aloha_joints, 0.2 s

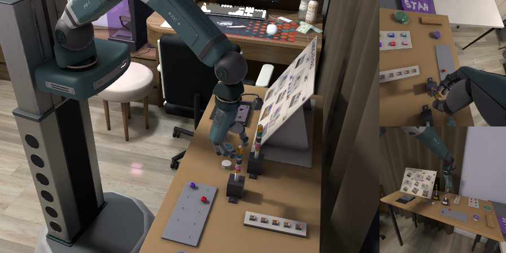R joints 14 43 81 57 121, 651 -125 168, 42 43 -80, -57 -56 -60, 23, tips 15 28 124, 24 65 126, 6 66 125. Torso joints 708. Camera 866 -935 828, -33 74 -58, 91 41 1
[0.243, 0.743, 1.410, 0.992, 2.113, 0.24, 0.015, 0.028, 0.124, 0.024, 0.065, 0.126, 0.006, 0.066, 0.125, 0.708]

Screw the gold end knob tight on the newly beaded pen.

[0.263, 0.775, 1.353, 1.008, 1.666, 0.24, 0.015, 0.028, 0.125, 0.024, 0.065, 0.126, 0.006, 0.066, 0.126, 0.708]
